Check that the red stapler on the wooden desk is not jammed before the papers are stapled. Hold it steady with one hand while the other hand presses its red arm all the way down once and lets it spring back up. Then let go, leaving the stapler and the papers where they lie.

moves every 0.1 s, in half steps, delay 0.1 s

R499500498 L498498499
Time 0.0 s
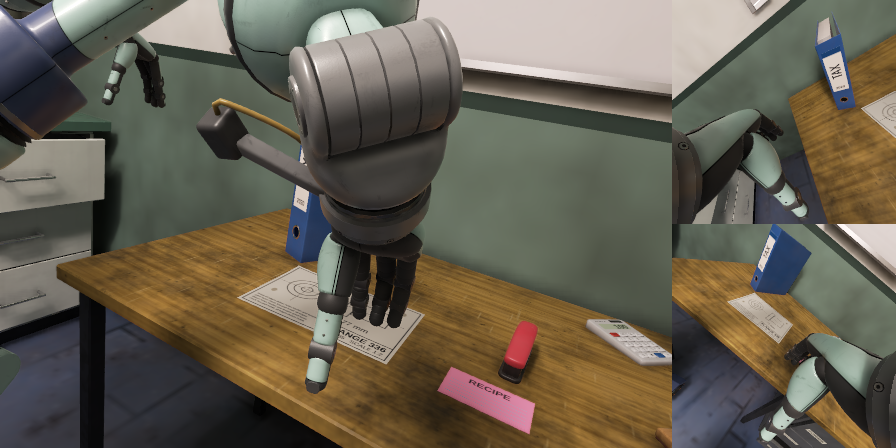C517 R513545332500600499537501593096t515488623i521606624m504606625r487607622e472465368 L413515457500600500465500406096t515512623i521394624m504394625r487393622e326483453

L499498496t507496501i500497499m500499500
Lt537474501i501491496m500491499r500496499
R499498496 Lt558443487i503475486m500478495r498487495
Lt551418467i505470479m500461483r496472485
Lt511411453i505470475m500464479r496469480
Lt486438463i503484485
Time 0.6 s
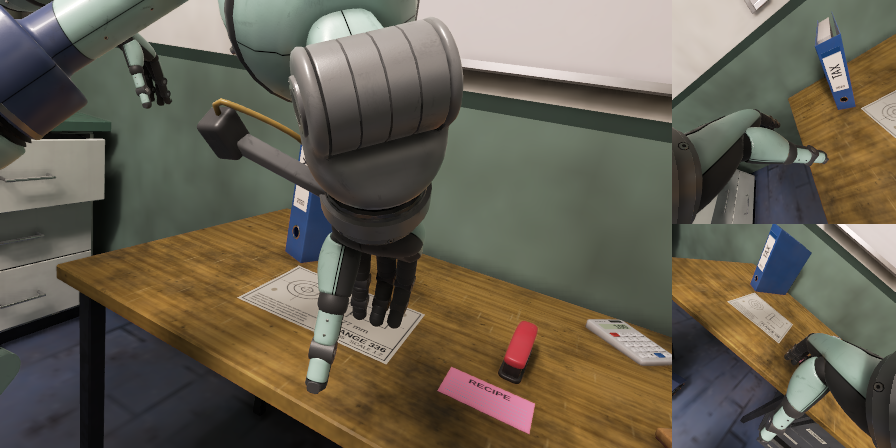C517 R513544332500600499537501593096t515488623i521606624m504606625r487607622e472465368 L413515457500600500465500406074t574461612i524373613m504370620r486379616e326483453

Lt479468482i501495495m501491491r499491492
Lt487490496i499501501m500499499
Lt495506506i493525519m499521514r500509508
Lt492521512i491558527m499574519r502555520
Lt483536511i493578519m501601485r505593496
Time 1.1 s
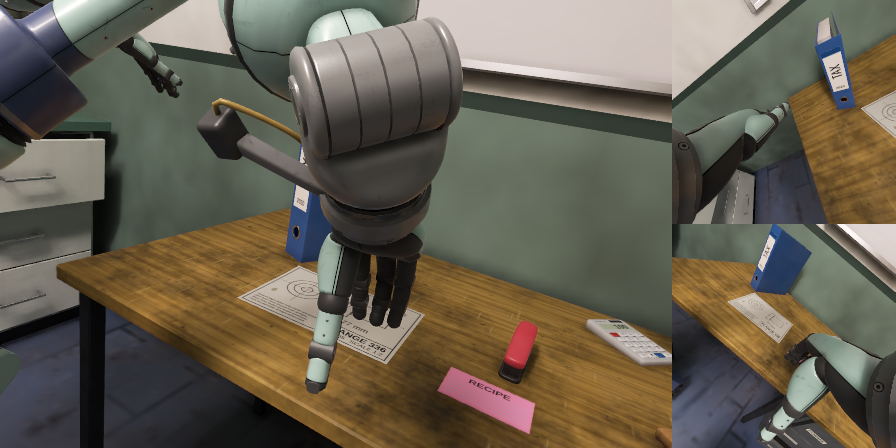C517 R513544332500600499537501593096t515488623i521606624m504606625r487607622e472465368 L413515457500600500465500406025t559400578i524366608m504352608r483359602e326483453

Lt470544500i497561506m503580456r506585461
Lt472536495m502537457r506547447
Lt481523494i500511498m501507481
Lt492510497i500503499m501502493r500502489
Lt497502498i500502499r500500496
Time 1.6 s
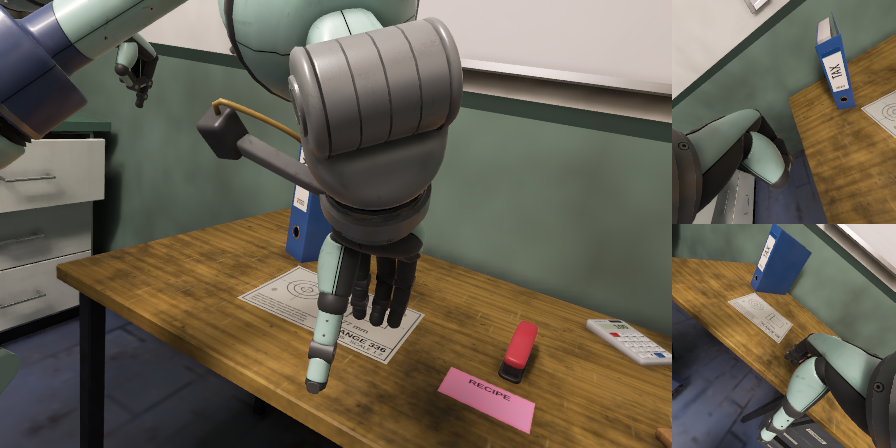C517 R513544332500600499537501593096t515488623i521606624m504606625r487607622e472465368 L413515457500600500465500406000t524453583i517446626m506456579r490460568e326483453

Lt498501499i500504499
Ri501500500r500489501 Lt499501499i500503499
Ri502500500m501500500r500458494 Lt499501499
Rm502500500r502436467 Lt499501498
Rm502500500r503449447
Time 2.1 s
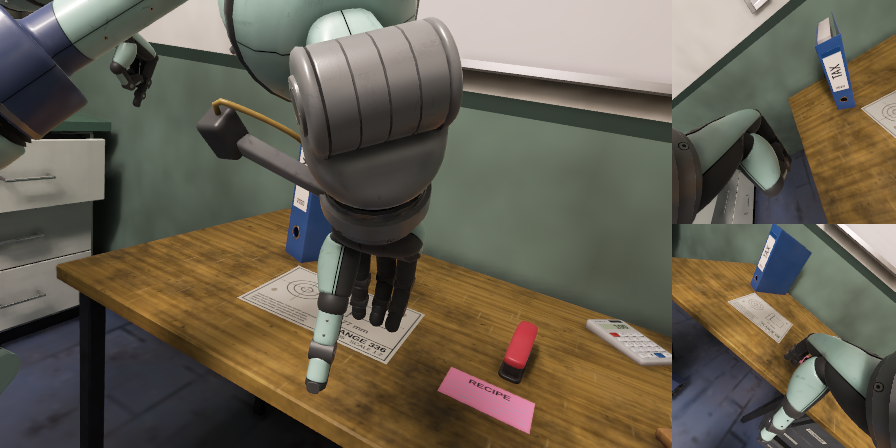C517 R513544332500600499537501593096t515488623i522605624m504606625r487591622e472465368 L413515457500600500465500406000t522455582i517452625m507457575r490460566e326483453

Ri501500500r502477457
Rr501496478
Rr500499493
Rr500500495
hold
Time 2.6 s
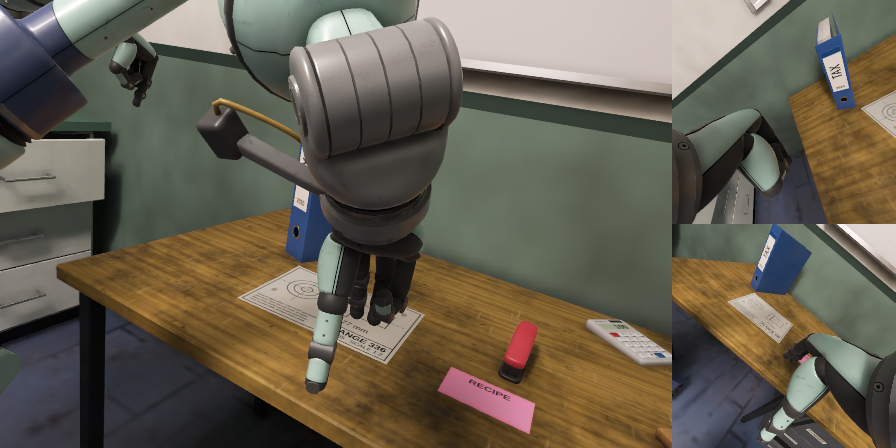C517 R513544332500600499537501593096t515488623i524605624m506606625r490539570e472465368 L413515457500600500465500406000t521456580i517452625m507457575r490460566e326483453

R501500498498496499500
R505504496495490497500
R509506495491482497500
R513510494486476494500
R517512493483468492500e497512526
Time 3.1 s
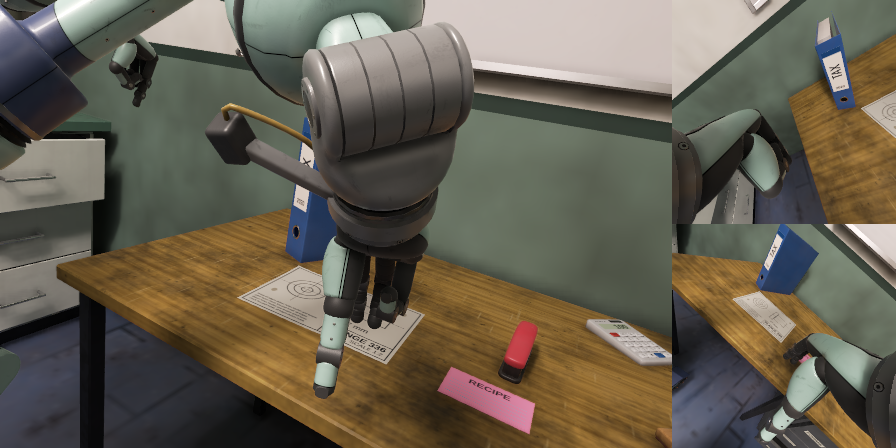C517 R515546332502600494528505596096t515488623i524605624m506606625r490540566e472466369 L413515457500600500465500406000t521456580i517452625m507457575r490460566e326483453

R521514494481460491500e499512523
R527516492478454490500e502516527
R533518492476448488500e503522530
R539518497473440487500e503524530
R546518499471432488500e503526530
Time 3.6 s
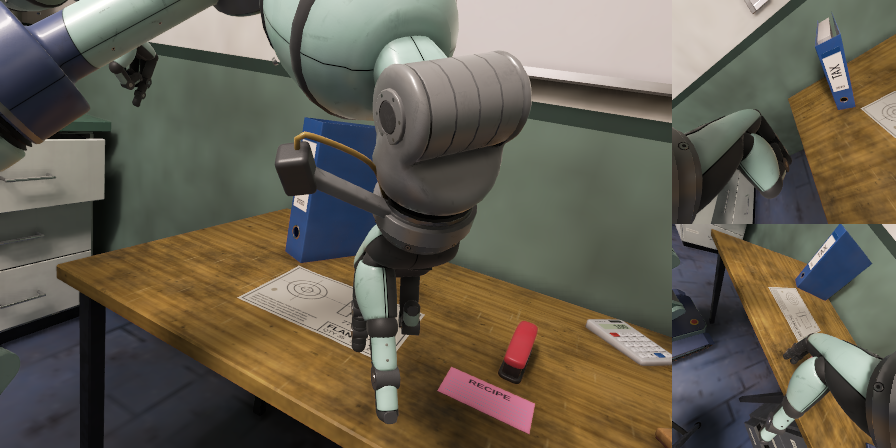C517 R522549330515597480494521598096t515488623i524605624m506606625r490540566e474468371 L413515457500600500465500406000t521456580i517452625m507457575r490460566e326483453

R552516501471426488500e505526530
R557518504471420488500e507530529
R564518510471416488500e507532531
R568516517471410488500e507534531
R573514526472406490500e507534529
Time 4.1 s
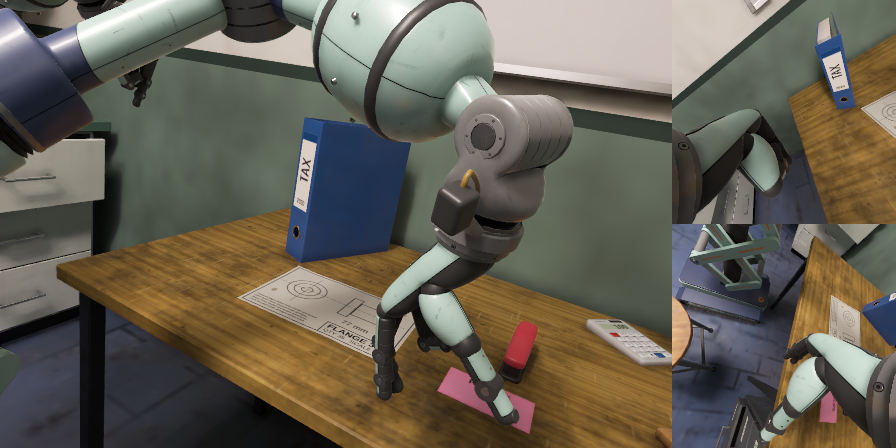C517 R537554331542587475439547564096t515488623i524605624m506606625r490540566e476474375 L413515457500600500465500406000t521456580i517452625m507457575r490460566e326483453

R575516536471402492500e509536529
R578516544471400494500
R578514552474398495500
R575514561474396497500
R571514571472396498500
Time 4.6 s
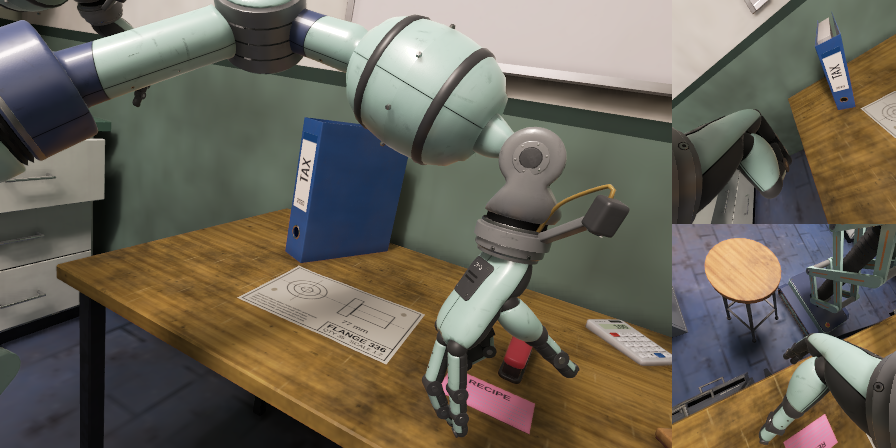C517 R558558343559581500421558481096t515488623i524605624m506606625r490540566e479481379 L413515457500600500465500406000t521456580i517452625m507457575r490460566e326483453

R566514574472398498500e509540522
R561512578473402500500e509538516
R556510582471404500500e509540516
R549512581471406500500
R543510581473410500500 L499498498
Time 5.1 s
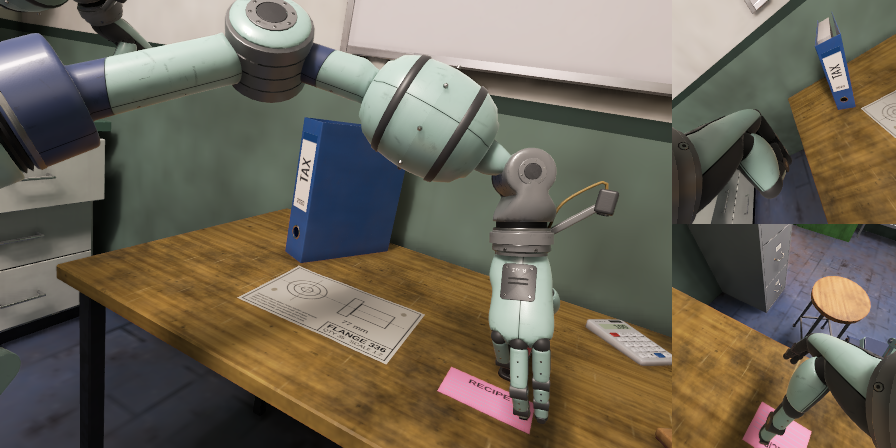C517 R576563367541586529480540411096t515488623i524605624m506606625r490540566e481490383 L413515457500600500465500406000t521456580i517452625m507457575r490460566e326483453

R536508579473416500500
R530506574472424498500
R526504572472428498500
R522502567474434497500
R516502560476440497500
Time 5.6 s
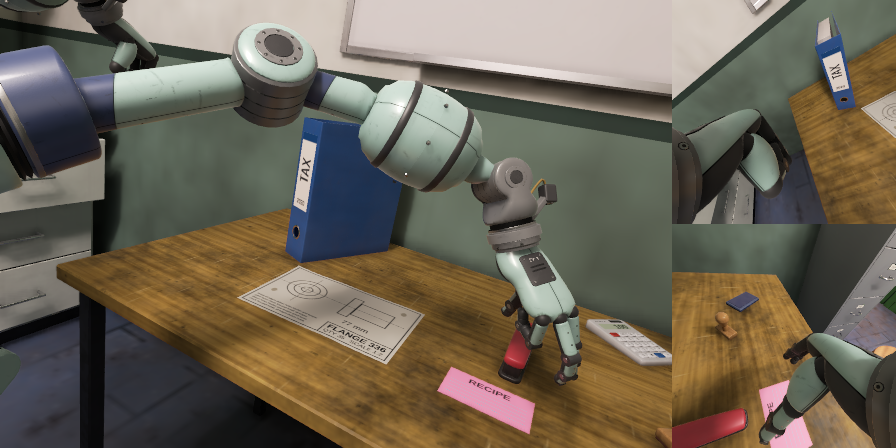C517 R584565386521594529541518411096t515488623i524605624m506606625r490540566e482496386 L413515457500600500465500406000t521456580i517452625m507457575r490460566e326483453

R511500551480448496500
R509498543482456497500e509532502
R506498536484464496500e510530499
R506498527486470496500
R502498520491478497500
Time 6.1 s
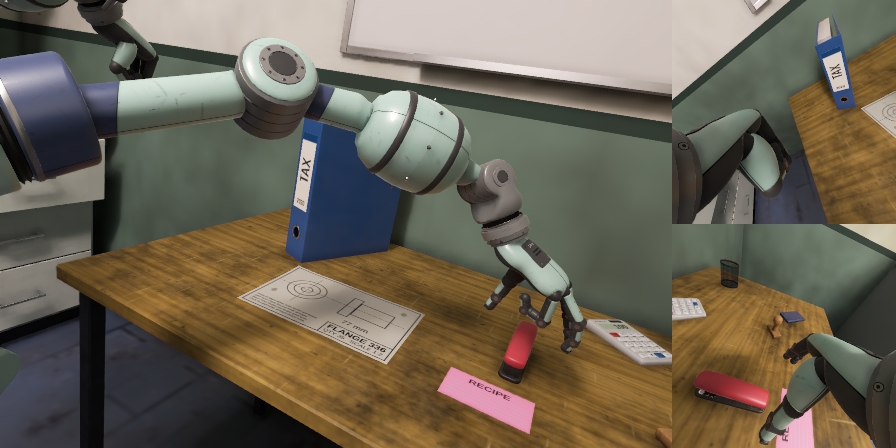C517 R588566400512598516579500438096t515488623i524605624m506606625r490540566e482499387 L413515457500600500465500406000t521456580i517452625m507457575r490460566e326483453

R500498513493484498500
R498496507
hold
R496498495500500500500
hold
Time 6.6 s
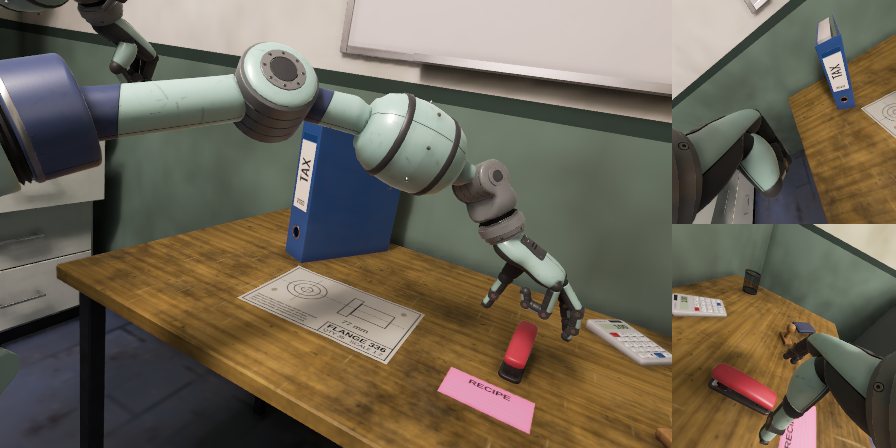C517 R589566403512598513584497446096t515488623i524605624m506606625r490540566e482500387 L413515457500600500465500406000t521456580i517452625m507457575r490460566e326483453

hold
hold
hold
R494498495
R494496495
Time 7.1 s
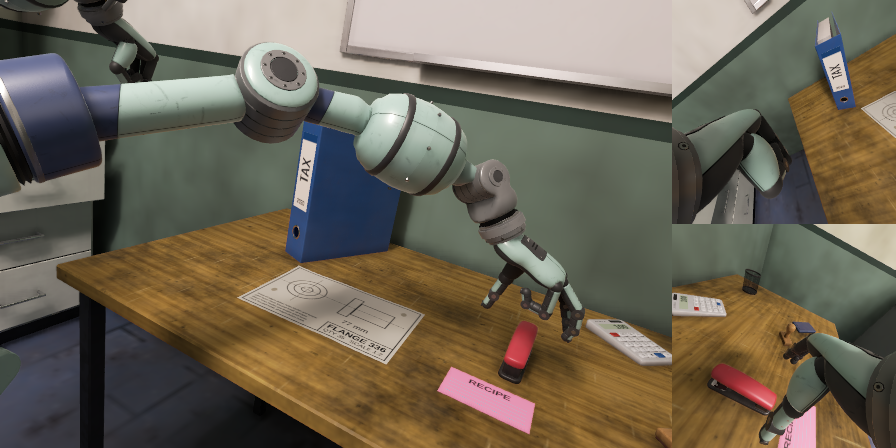C517 R589566403512598513584497446096t515488623i524605624m506606625r490540566e482500387 L413515457500600500465500406000t521456580i517452625m507457575r490460566e326483453

R494496495
hold
hold
R497500497i500498501
R499510496t500503501i500493501m500496500
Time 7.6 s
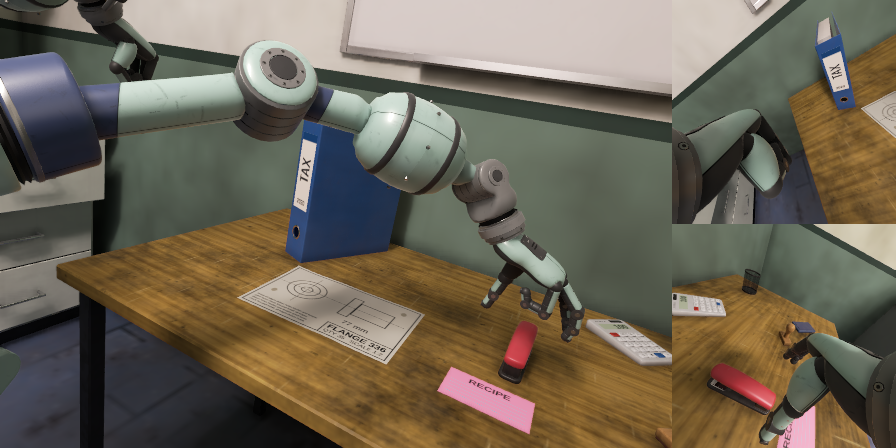C517 R589565403512598513584497446096t515488623i524605624m506606625r490540566e482499387 L413515457500600500465500406000t521456580i517452625m507457575r490460566e326483453

R501526496t500507501i500490501m500493500
R503546497t500510501i500489500m500490500
R505560496502498499500t500511501i500490500m500489500
R503564495t500510500i500490500m500489500
R500560494t500511500i500489500m500489500e513580502
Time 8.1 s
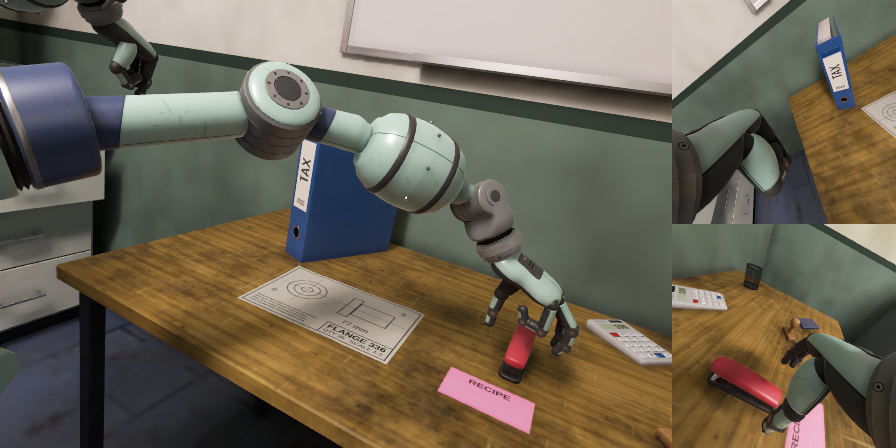C517 R590574403512598513585497447081t515498624i524592625m506596625r490540566e484506387 L413515457500600500465500406000t521456580i517452625m507457575r490460566e326483453

R497546497t500511500i500490500m500489500e509570502
R493536498t500511500i500496500m500490500
R495516497t500504500i500497500m500495500
Rt500503500m500497500
Rt500502500i500497500m500498500r500500499
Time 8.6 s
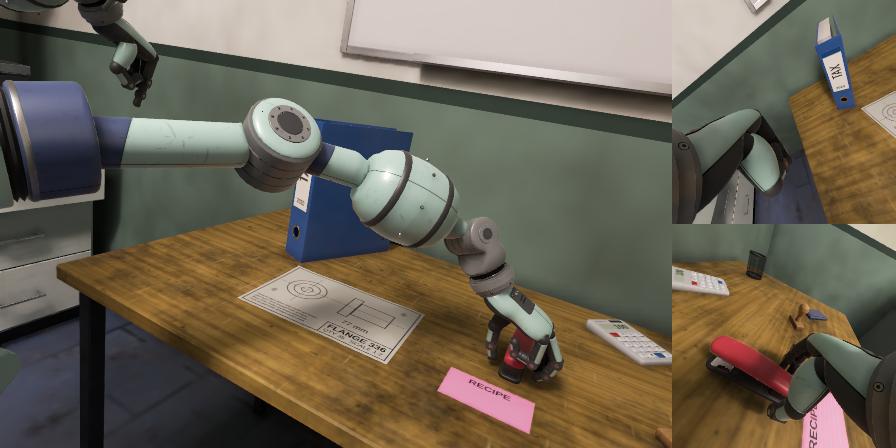C517 R591586403512598513585497447052t515513625i524580626m506580625r490540566e486515388 L413515457500600499465500406000t521456580i517452625m507457575r490460566e326483453

Rt500512499i500493499m500493499r500500497
Rt500501500i500498500m500498500r501500500
R491500497t500502500i500497500m500496500r500500501
R485500498500502500500t500502500i500496500m500496500
R487498498i500495500
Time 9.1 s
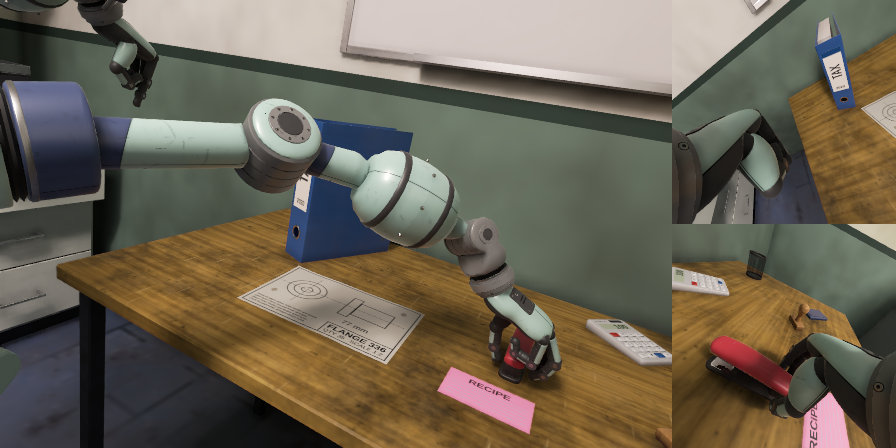C517 R591586403512598513585497447043t515517624i524575625m506576625r490540566e485515388 L413515457500600500465500406000t521456580i517452625m507457575r490460566e326483453

Rt500505500i500495500m500495500
Rt500504500i500496500m500496500
Rt500504500i500495500m500496500
R494498495t500504500i500495500m500495500
Rt500504500i500498500
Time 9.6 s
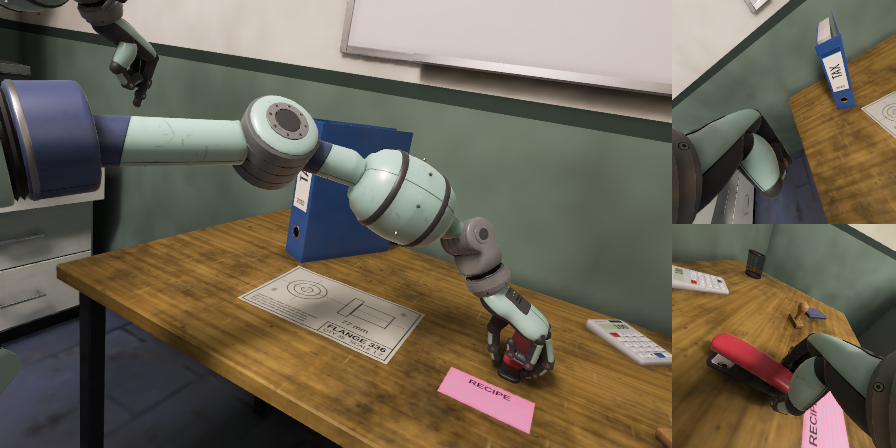C517 R590587403512598513584497446030t515524624i524568625m506569625r490540566e485515389 L414515457500600500465500406000t521456580i517452625m507457575r490460566e326483453

Rt500504500i500501500m500496500
Rt500505500m500495500
Rt500507498i500496499m500497499
Rt502522493i499487497m500490496r500500497
Rt504536483i497480493m499483491
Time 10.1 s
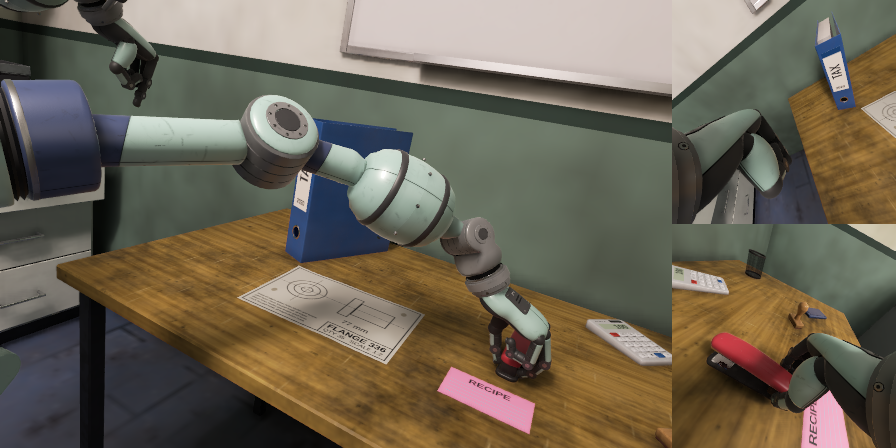C517 R590587403512598513584497447024t516527625i524567625m506565626r490540566e484514389 L413515457500600500465500406000t521456580i517452625m507457575r490460566e326483453

Rt505540480i497480492m499480490r500500497
Rt505540480i497479492m499479490r500500497
Rt505539481r500500497
Rr500500497
Rr500501497
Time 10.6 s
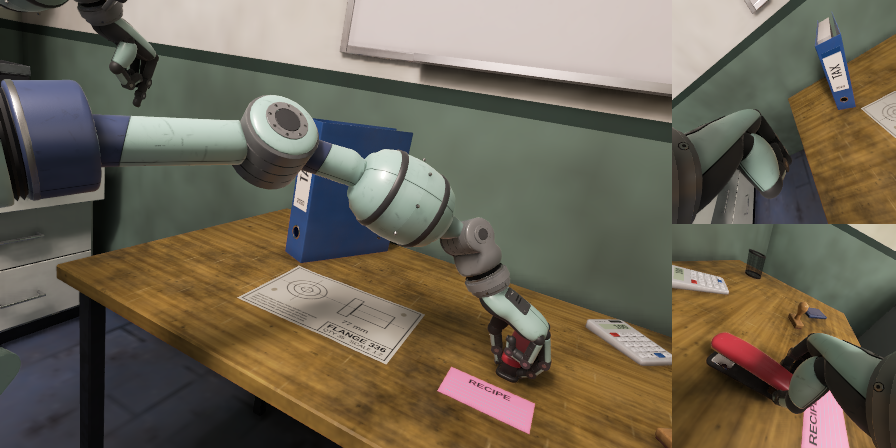C517 R590587403512598513584497447020t515530624i524565625m505564625r490540561e485514389 L413515457500600500465500406000t521456580i517452625m507457575r490460566e326483453

R495494497
R495484497r500501497
R497468497500498500500
R496446495499490498500
R496428495499478498500r500501499
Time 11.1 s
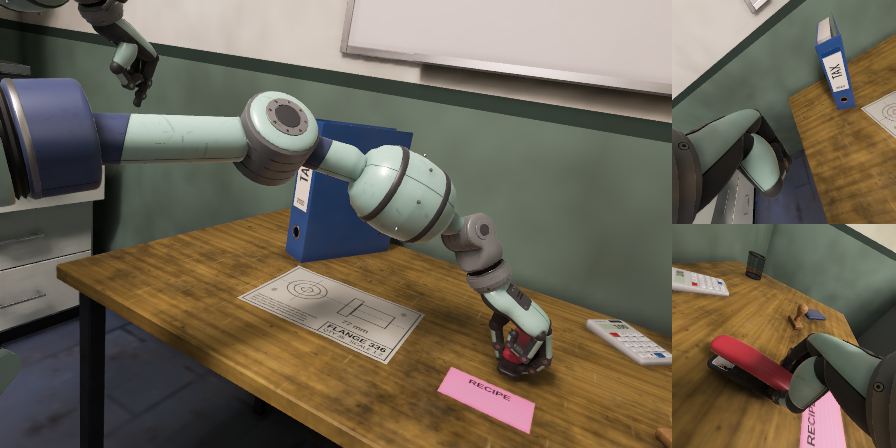C517 R590584403512598513585497447020t515529624i524565625m505564625r490541557e484513389 L414515457500600499465500406000t521456580i517452625m507457575r490460566e326483453

R491416497502470499500
R482418497502466499500
R462436497502464499500
R441456497500462500500 L499500496
R418476497500462500500 L503504491501504498500
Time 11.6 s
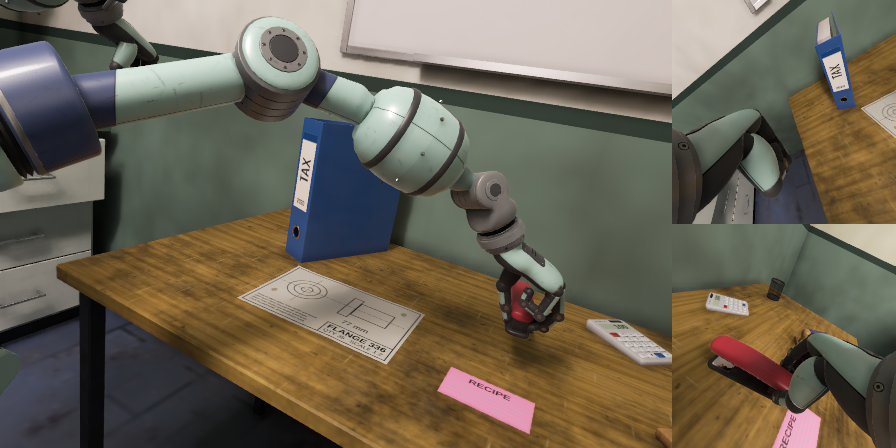C517 R584566403508598516596496474020t515530624i524565625m505564625r490542556e480485382 L414515457500600500465500406000t521456580i517452625m507457575r490460566e326483453

R403488498500462500500 L513510481503512497500
R396498495500464500500 L524518470505520494500
R398500495500464500500 L534526461505526494500
R401500496502462501500 L541532454506530492500
R399500499502462501500 L546536451508532491500
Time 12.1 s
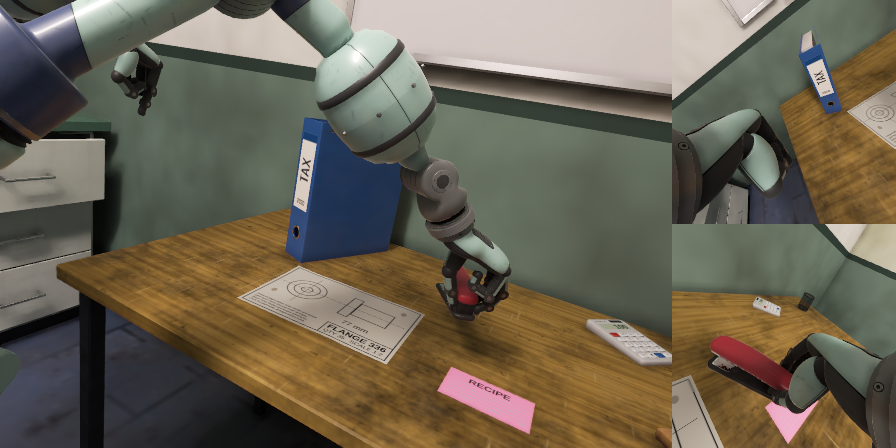C517 R562564403504598517600495504020t515530624i524565625m505564625r490542556e473467370 L418519452503600502453503412000t521456580i517452625m507457575r490460566e328486454

R401502496501464502500 L546536451508532491500
R401502496500464500500e486478473 L544536451505532490500
R399500497500462500500e483482484 L544536451505534490500
R391500499501460502500e480480489 L545536453506534492500
R387500498501458502500e479482494 L545536453508534491500
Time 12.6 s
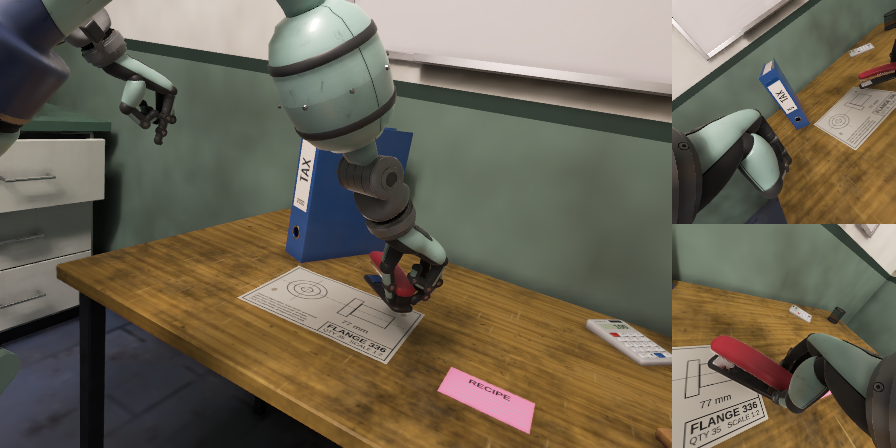C517 R537565403498598518594495535020t515529624i524565625m505564625r490542556e469457354 L431529440512599506430513429000t521456580i517452625m507457575r490460566e334493455

R395500498500460500500e479486506 L543536450507534489500
R401502496500462500500e475490520 L544536451505532490500
R401504498498462501500e470490534 L545536453506532492500
R401504498498462501500e463492551 L545534453508532491500
R401502498501464502500e457496567 L545534453507534489500
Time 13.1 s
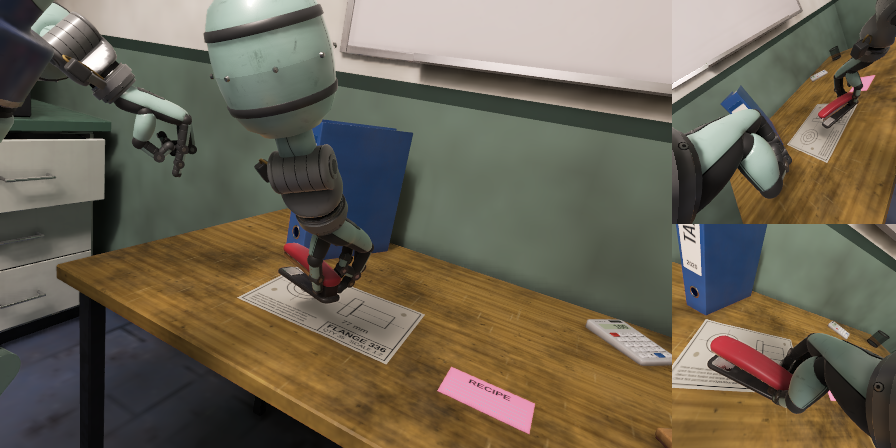C517 R509566404492598516575495566020t515529624i524565625m505564625r490542556e459450354 L444539429522597507414523454000t521456580i517452625m507457575r490460566e341501455

R407504496501466502500e461500564 L543534454505532490500
R418502497501470502500 L539532457506530492500
R439502497501476502500 L533526463504526493500e516530497
R458500498501484502500 L525520472505518494500
R479500498500492500500 L512508484503510497500
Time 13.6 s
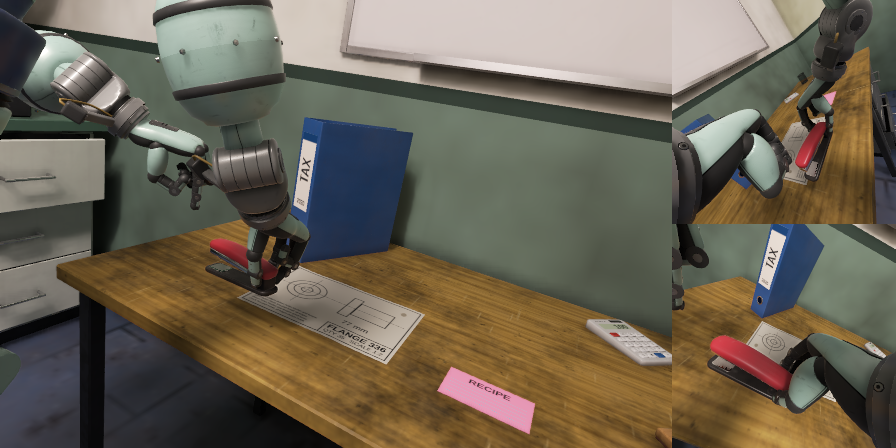C517 R487567404488598513554496584020t515529624i524565625m505564625r490542556e449447363 L455547418531595506407531481000t521456580i517452625m507457575r490460566e348509454

R491498498 L502502493
hold
R501498496501500502500
R501498496
hold
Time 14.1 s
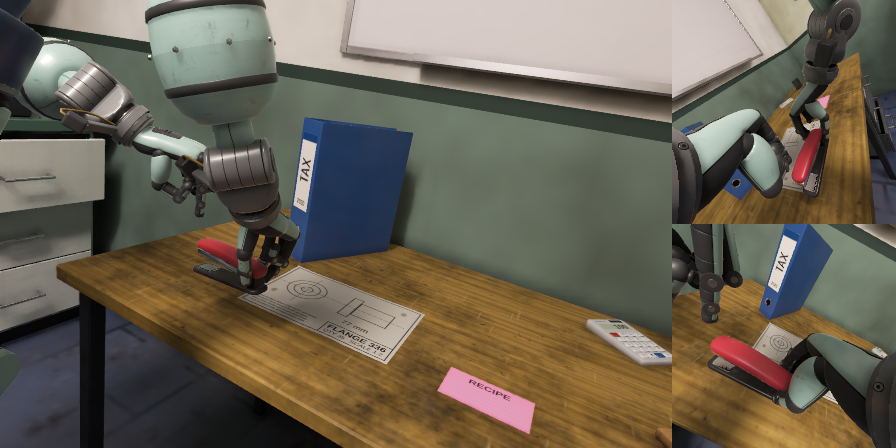C517 R484567404487598512551496586020t515529624i524565625m505564625r490542556e448447363 L457549417532595505407533486000t521456580i517452625m507457575r490460566e349510453

hold
hold
hold
L496498495
Rt504539481i497478492r500501499
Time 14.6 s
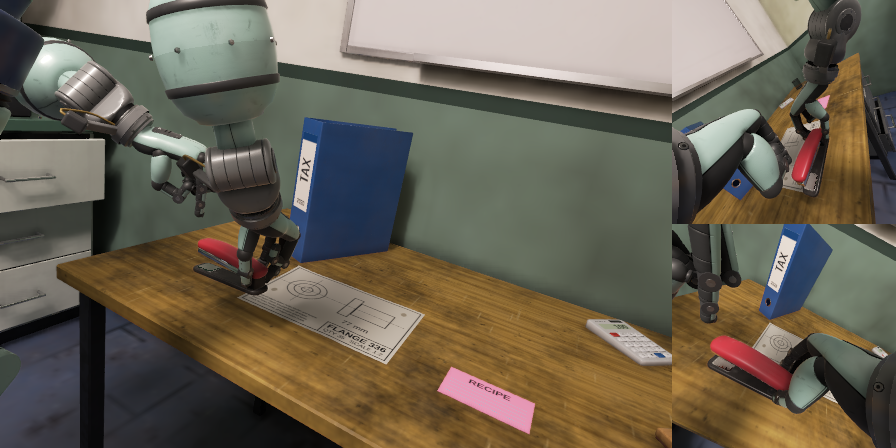C517 R484567404487598512551496586020t515529624i524565625m505564625r490542556e448447363 L457549416532595505407533485000t521456580i517452625m507457575r490460566e349510454

hold
hold
R499516496 L504512499
R499534496 L510526499
R499554498 L516544499
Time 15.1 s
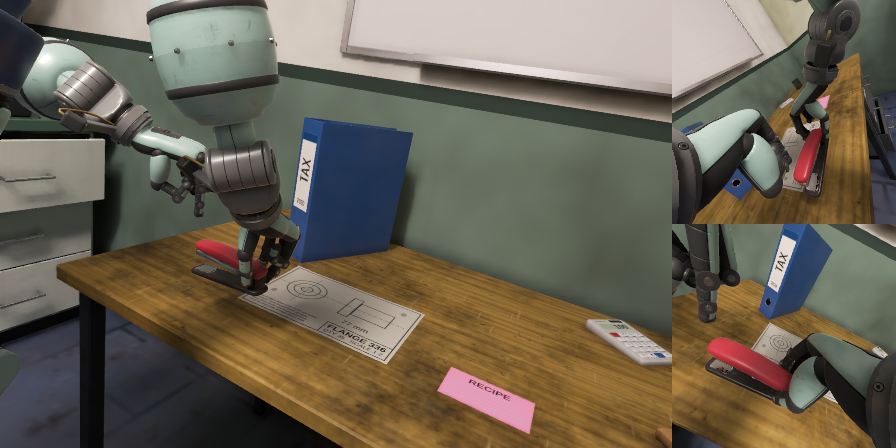C517 R484568404487598512551496586020t515529624i525564625m505564625r490543555e449448364 L457549416532594506407533485000t521456580i517452625m507457575r490460566e349511454

R500564500 L519556501
R499562496e537562577 L521560500
R499550496e522560575 L521556500
R499538496e509536550 L516544497499500498500e507552496
R498530499t506540481i495478491e515538537 L508532500e501558498
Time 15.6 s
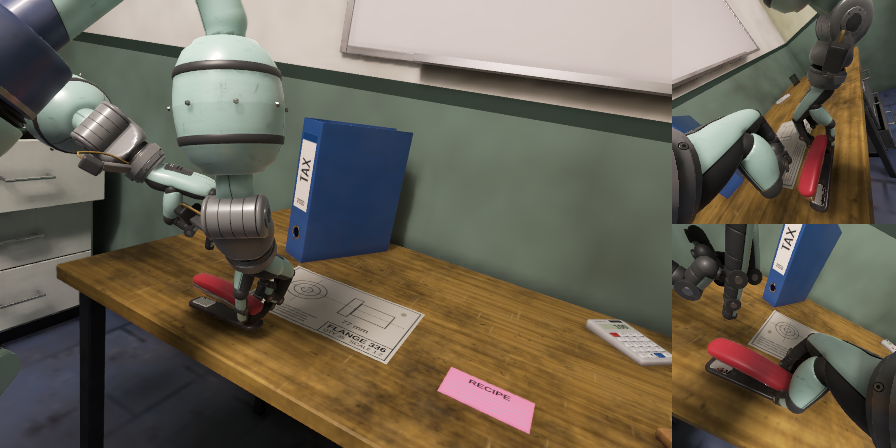C517 R484583404487598512551496586020t514529624i525564625m505564625r490543555e457460380 L462563417532595505406532486000t521456580i517452625m507457575r490460566e354520452

R499516496 L503516497e501544498
L501502498
hold
hold
L496512499
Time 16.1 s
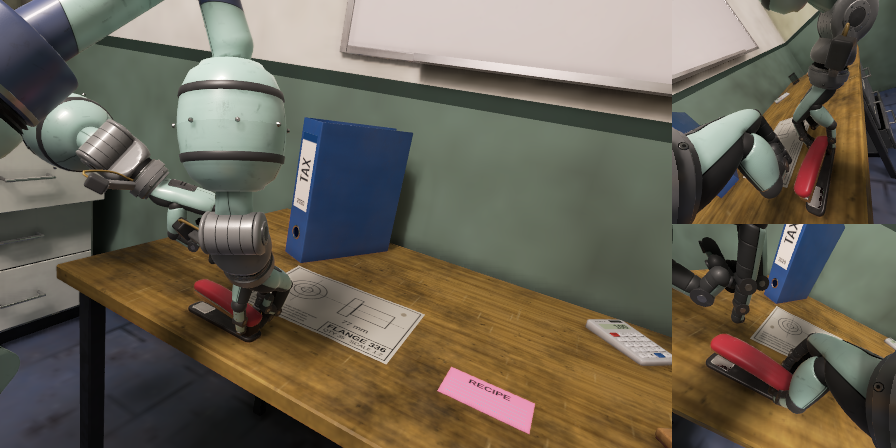C517 R484587404487598512550496586020t514529624i522564625m505564625r490543555e460464384 L464568417533594505407533485000t521456580i517452625m507457575r490460566e354528452

L493526498
L493536496
L493536498e492540500
L495534497e491546498
L495530497e489544499
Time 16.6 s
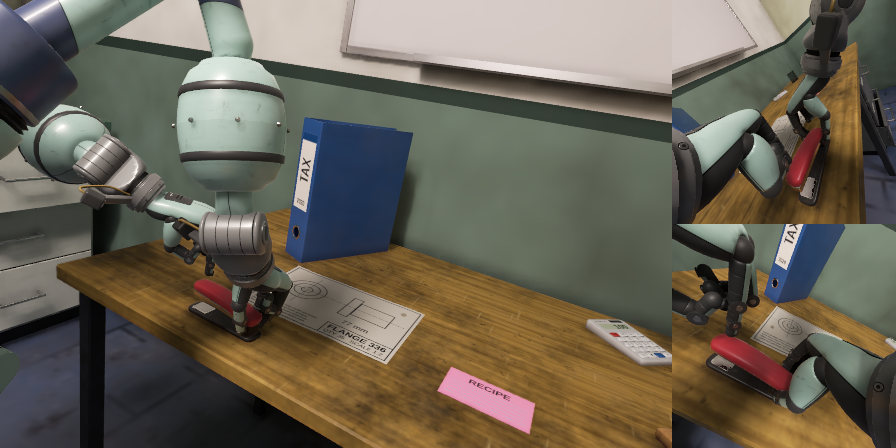C517 R484587404487598513550496586020t514529624i522564625m505564625r490543555e459464383 L462575417533594505407533485000t521456580i517452625m507457575r490460566e353536452

L496524499e491532498
L494530500i500502500
L493532498
L493536498i500501500
L495538497
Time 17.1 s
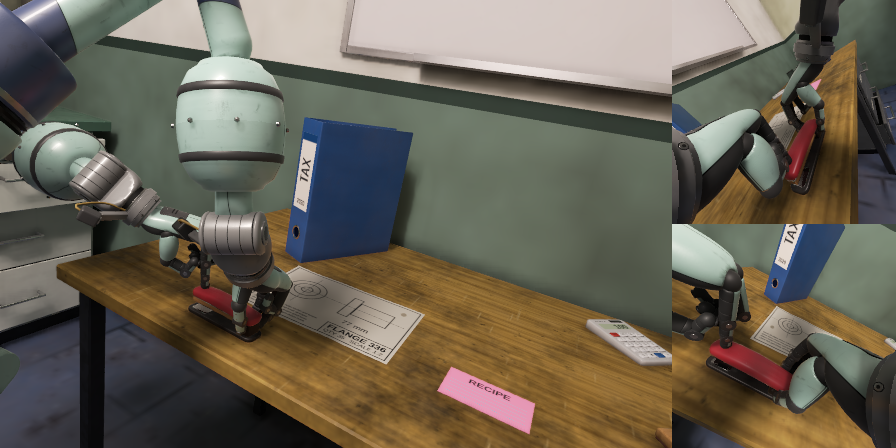C517 R484587404487598512550496586020t514529624i522564625m505564625r490543555e459464383 L461580417534594505407534485000t521456580i517452625m507457575r490460566e351541451

L495538497e492536494
L495540497
hold
Li501505499
Li501506498
